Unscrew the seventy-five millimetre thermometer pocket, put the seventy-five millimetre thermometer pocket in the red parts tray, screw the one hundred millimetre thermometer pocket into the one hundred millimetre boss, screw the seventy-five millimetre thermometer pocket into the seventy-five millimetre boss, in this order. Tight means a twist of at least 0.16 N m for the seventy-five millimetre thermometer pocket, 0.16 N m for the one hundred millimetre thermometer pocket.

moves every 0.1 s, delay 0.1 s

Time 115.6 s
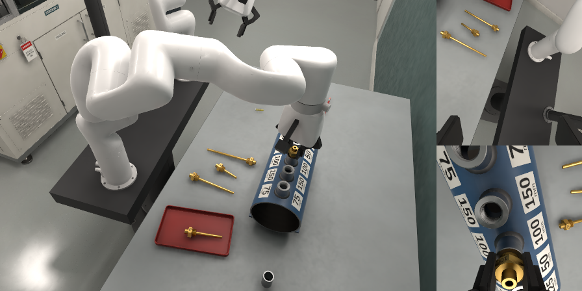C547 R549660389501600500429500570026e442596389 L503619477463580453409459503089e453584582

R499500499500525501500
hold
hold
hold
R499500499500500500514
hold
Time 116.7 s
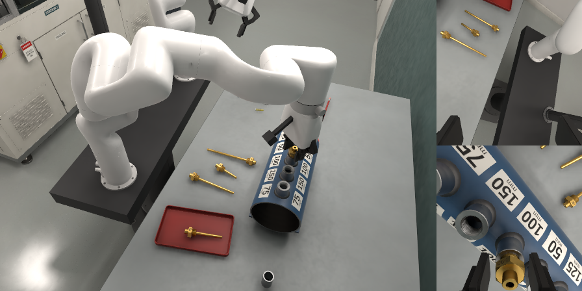C547 R549660388501600500450500586040e442596391 L503619477463580453409459503089e452584582

R500499500500439500500e500506487
R500500500500438500500e500506487
R500500500500439500500e501507488
R500500500500438500500e501507487
R500500499500439500500e501508487
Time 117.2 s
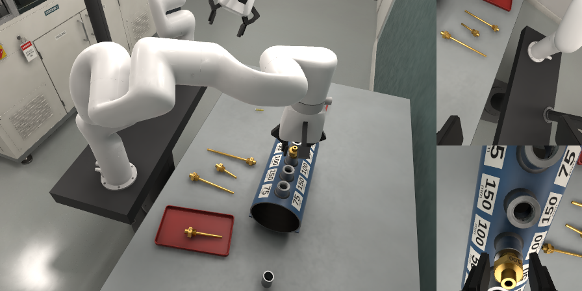C547 R549659389500600500400500501040e442598385 L503619477463580453409459503089e452584582

R500499500500439500500e502509487
R500500501500439500500e503510487
R500500499500439500500e503510487
R500500500500438501500e503511487
R500499500500438500500e504511488
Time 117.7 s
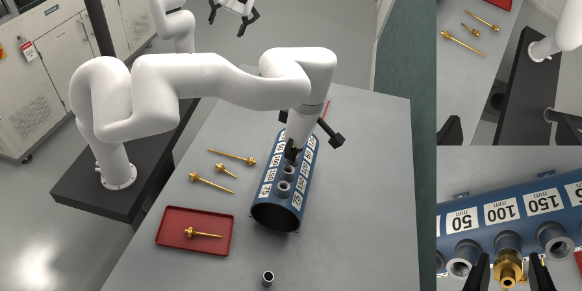C547 R549659388500600500452500412040e443603378 L503619477463580453409459503089e452584582

R500500500500439500500e504511488
R500500500500439500500e504512489
R500500501500439500500e504512490
R500499500500439500500e504512491
R500500499499439500500e505512491
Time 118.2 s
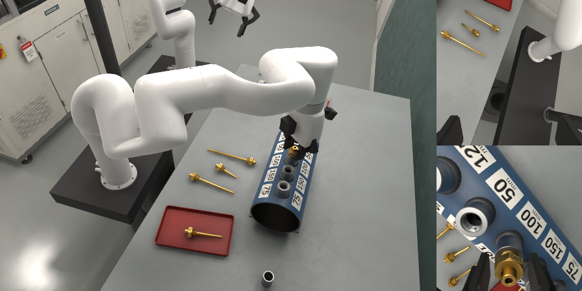C547 R549659389500600500556500417040e445609372 L503619477463580453409459503089e452584582

R500500500499439500500e505512492
R500500501500439500500e505511493
R500500500500439501500e505511494
R500500500500439500500e505511494
R500499501500439500500e505511495
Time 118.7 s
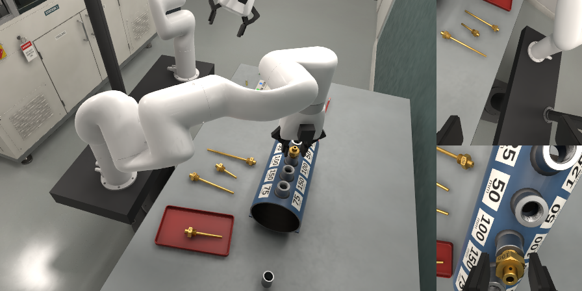C547 R549659388500600500599500511040e447615368 L503619477463580453409459503089e452584582

R500500500499439500500e505510495
R500500500499452500500e504508497
R500500501500474500500
hold
hold
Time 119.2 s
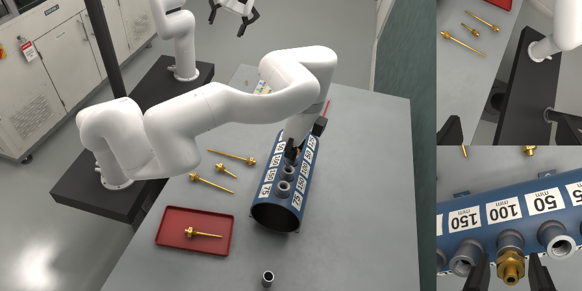C547 R549659388501600500555500583040e449619365 L503619477463580453409459503089e452584582

hold
R500500500499501500460
hold
R500500500500500500500
hold
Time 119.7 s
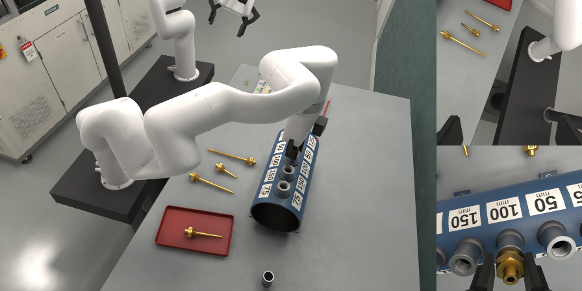C547 R549659389501600500555500584026e449619365 L503619477463580453409459503089e452584582

hold
hold
R499501499500513501500
R499501499500535501500
R499501499500553500500e497491504
R499501499500559500500e496491505
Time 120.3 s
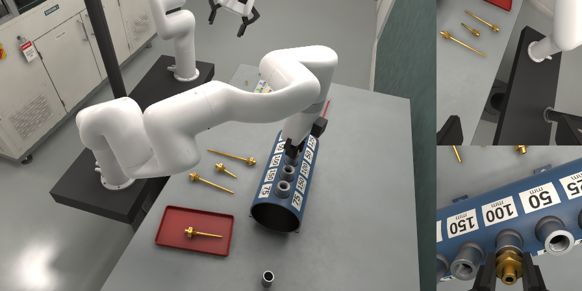C547 R549659389500600500571500570026e448618366 L503619477463580453409459503089e452584582

R499501499500560500500e496490506
R499501499500561500500e496489506
R499501499500561500500e496489507
R499501499500561500500e496489508
R499501499500561500500e496488508
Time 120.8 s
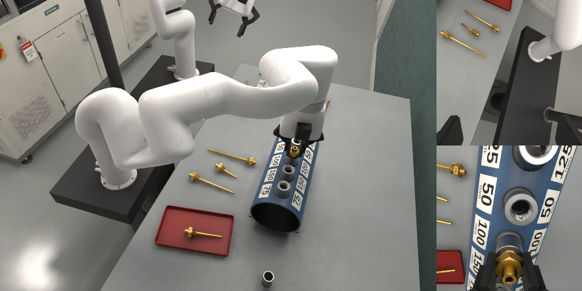C547 R549659389500600500596500473026e446613369 L503619477463580453409459503089e452584582

R499501499500561500500e496488509
R499501499500561500500e496488510
R500501499500561500500e496488510
R500501499500561500500e496488511
R500500499500561500500e496489511
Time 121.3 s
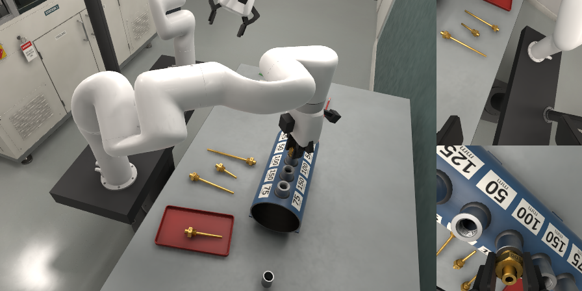C547 R549659389500600500523500403026e445607374 L503619477463580453409459503089e453584582

R500500499500561500500e496489512
R500500499500561500500e497489512
R500500499500560500500e497490512
R500500499500559500500e497491513
R499500499499560500500e498491513
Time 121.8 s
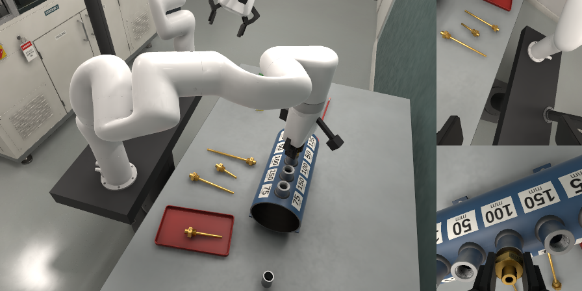C547 R549659389500600500426500433026e443602380 L503619477463580453409459503089e453584582

R499500499499560500500e498492513
R499500499499560500500e499492513
R499500499500561500500e499493513
R499500499500560500500e500494513
R499500499500560501500e500494512
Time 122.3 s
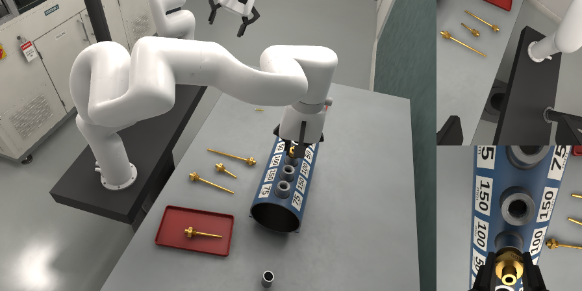C547 R549659389500600500406500533026e442598386 L503619477463580453409459503089e452584582

R499500499500548501500e500496509
R499500499500524501500
hold
hold
R499500499500500501500
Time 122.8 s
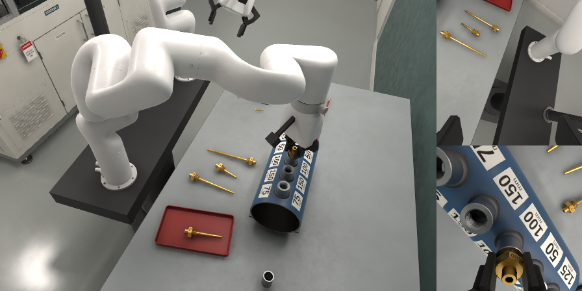C547 R549659389501600500444500583026e442596390 L503619477463580453409459503089e453584582

hold
hold
R499500499500499501514
hold
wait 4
R500500500500500500500
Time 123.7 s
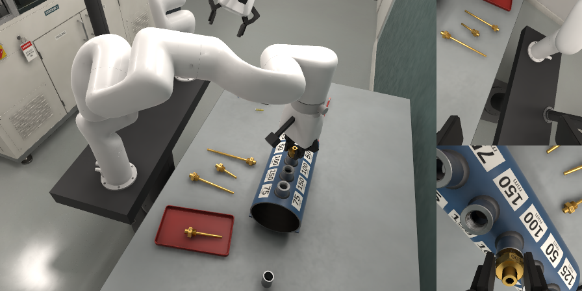C547 R549659388500600500444500583036e442596390 L503619477463580453409459503089e452584582

hold
R500500501500496500500
R500500500500475500500
R500500500500453500500
R500500500500442500500e500506488
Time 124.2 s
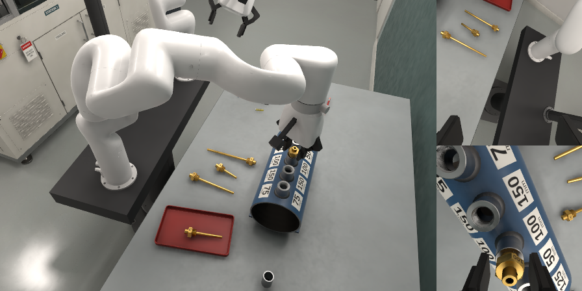C547 R549659388500600500427500568040e442596390 L503619477463580453409459503089e452584582

R500500500500439500500e501507486
R500500499500439500500e501507486
R500500500500439500500e501508487
R500500500500439500500e502508487
R500500500500439500500e502509487
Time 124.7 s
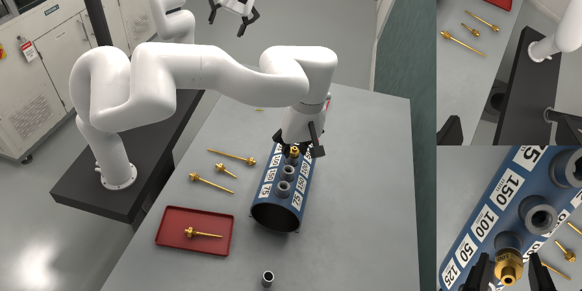C547 R549659388500600500405500467040e443599383 L503619477463580453409459503089e452584582

R500500501500439500500e502510487
R500500500500439500500e503510487
R500500499500439500500e503511487
R500500500500439500500e503511488
R500501500500439500500e504512489
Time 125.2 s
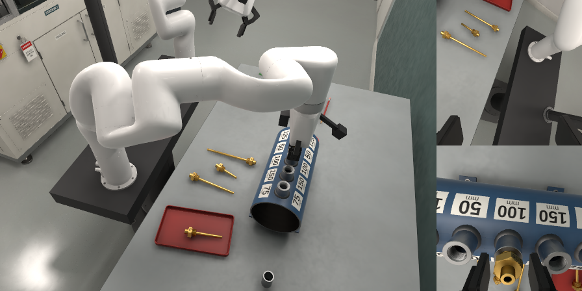C547 R549659388500600500485500401040e443604376 L503619477463580453409459503089e452584582

R500500501500438500500e504512489
R500500500499439500500e504512490
R500500500499439500500e505512491
R500500500500440500500e505512492
R500500500500439501500e505512492
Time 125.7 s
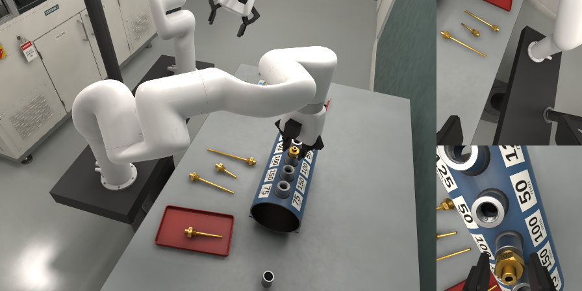C547 R549659388500600500581500441040e445610371 L503619477463580453409459503089e452584582

R500501500500438501500e505512493
R500501501500438500500e505511494
R500500500500439500500e504511494
R500500500500439500500e505511494
R500500500499439500500e505511495
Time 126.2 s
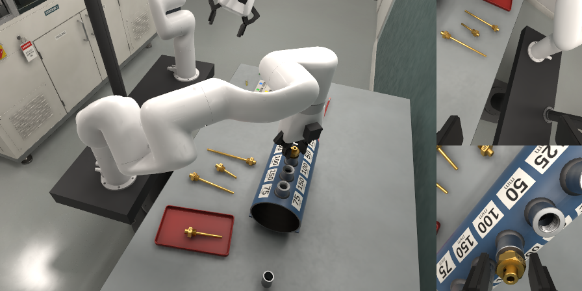C547 R549659388500600500589500545040e447616367 L503619477463580453409459503089e452584582

R500500500499443500500e504509496
R500500501500463500500
R500500501
hold
hold
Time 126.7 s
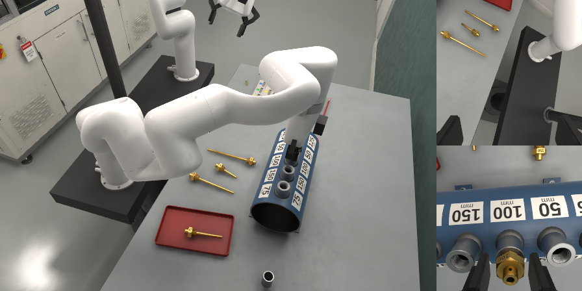C547 R549659388500600500543500590040e449620365 L503619477463580453409459503089e452584582

R500500500500500500460
R500500500
hold
hold
R499500499499504501500
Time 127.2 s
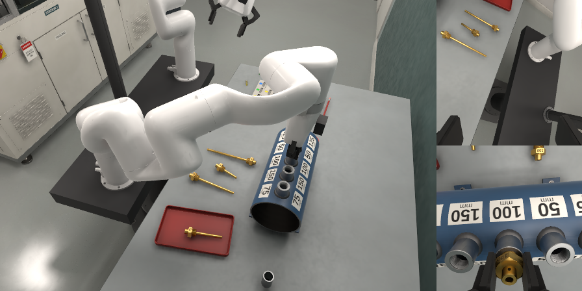C547 R549659389501600501543499590026e449620365 L503619477463580453409459503089e452584582

R499500499499525501500
R499501499500547500500e497492503
R499501499500558500500e496491504
R499501499500561500500e496490505
R499501499500563500500e496489506
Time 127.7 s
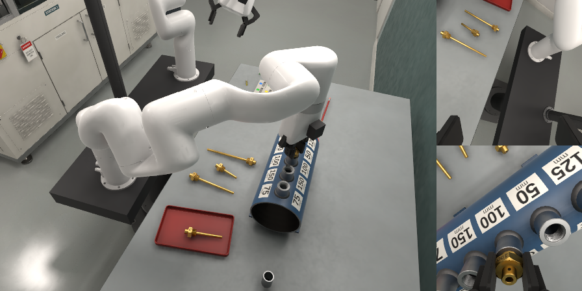C547 R549659389500600500589500546026e448617366 L503619477463580453409459503089e452584582

R499500499500562500500e496489507
R499500499500562500500e496488508
R499500499500562501500e496488509
R499500499500563501500e496488509
R499500499500562500500e496488510
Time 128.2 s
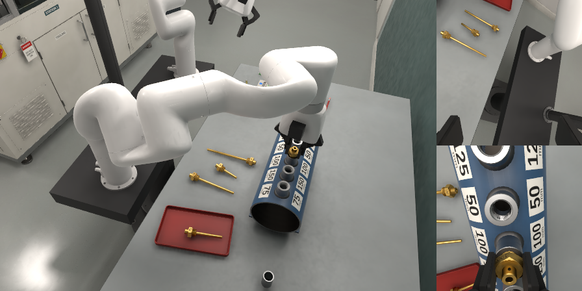C547 R549659389500600500582500442026e446612370 L503619477463580453409459503089e453584582

R499500499500562500500e496488510
R499500499500562500500e497488511
R499500499500562500500e497488512
R499500499500562500500e497488513
R499500499500562500500e498489513
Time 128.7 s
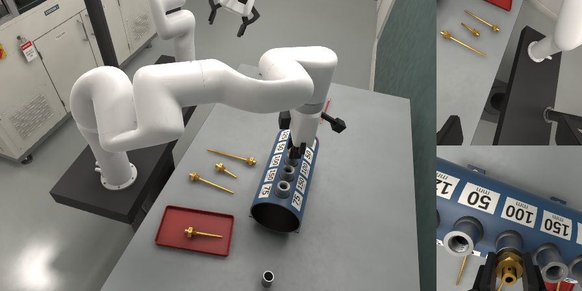C547 R549659389500600500487500401026e444606375 L503619477463580453409459503089e453584582

R499500499500561500500e498490513
R499500499500562500500e498490514
R499500499500562500500e498490514
R499500499500562500500e499491514
R499500499500562500500e499492514
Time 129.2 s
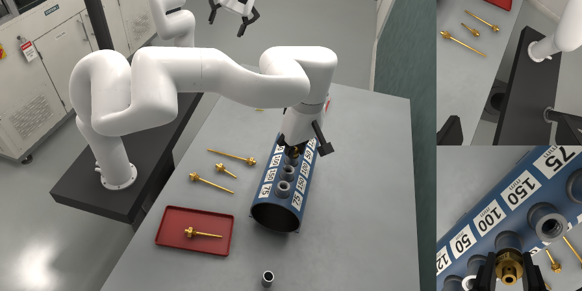C547 R549659389500600500406500465026e443600381 L503619477463580453409459503089e453584582

R499500499500563500500e499492514
R499500499500562500500e500493513
R499500499500562500500e500494512
R499500499500558500500e500495511
R499500499500539500500
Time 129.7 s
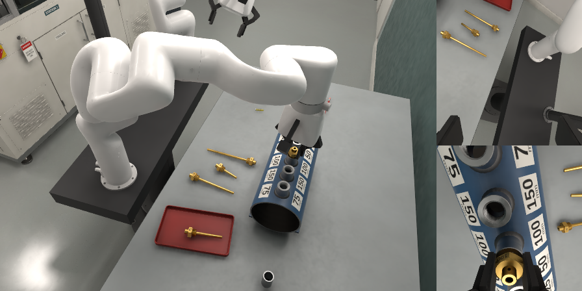C547 R549659389500600500425500566026e442597388 L503619477463580453409459503089e453584582

hold
hold
hold
R499500499500501500514
hold
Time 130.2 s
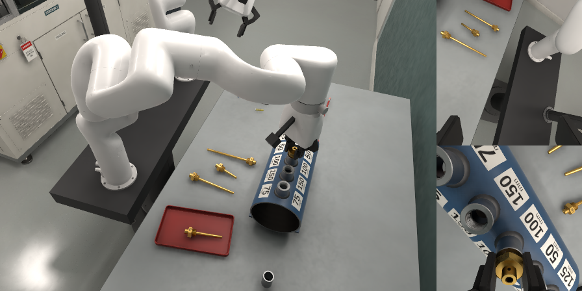C547 R549659389500600500443500582027e442596390 L503619477463580453409459503089e452584582

hold
hold
R501500500500487500500
R501500500500464500500
R500500500500446500500e501505489
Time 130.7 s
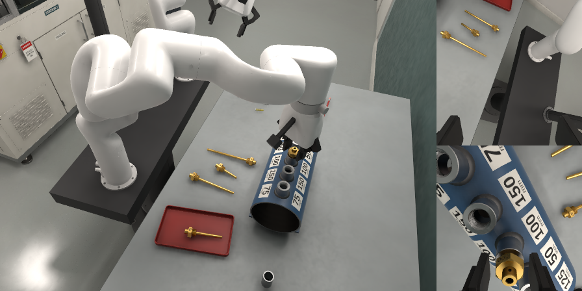C547 R549659388500600500433500574040e442596390 L503619477463580453409459503089e452584582

R499500500500439500500e501507487
R500500500500438500500e501507486
R500500500500439500500e502508487
R500500500500438500500e502508487
R500500500500438500500e502509487
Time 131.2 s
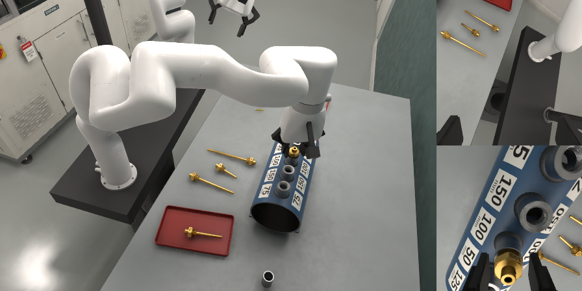C547 R549659388500600500402500478040e442599384 L503619477463580453409459503089e452584582

R500500501500438500500e503510487
R500500500500439500500e503510487
R500501499500439500500e503511487
R500500499499439500500e503511488
R500500500499439500500e504511489
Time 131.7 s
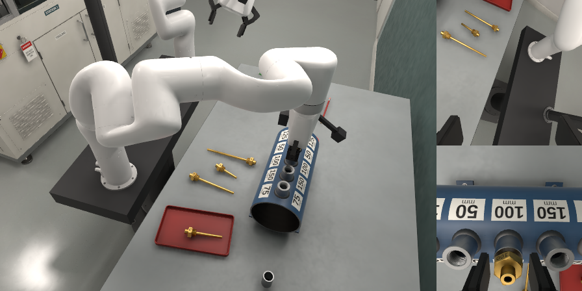C547 R549659388500600500476500403040e443604377 L503619477463580453409459503089e452584582

R500500501500439500500e504512489
R500500500500439501500e505512489
R500501499500439501500e505512490
R500500501500439500500e505512491
R500500501500438500500e504512492
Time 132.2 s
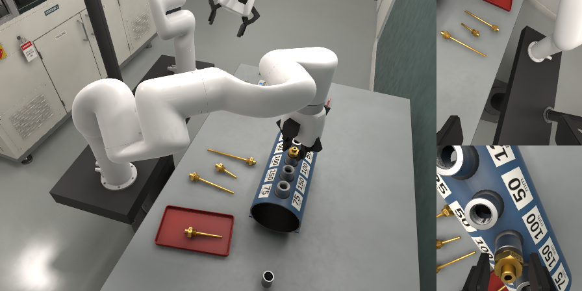C547 R549659388500600500574500433041e445610371 L503619477463580453409459503089e452584582

R500500499500439500500e504511492
R500501500500439500500e505511493
R500500500500438500500e505511494
R500500500499438500500e505511495
R500500501499439500500e505511495
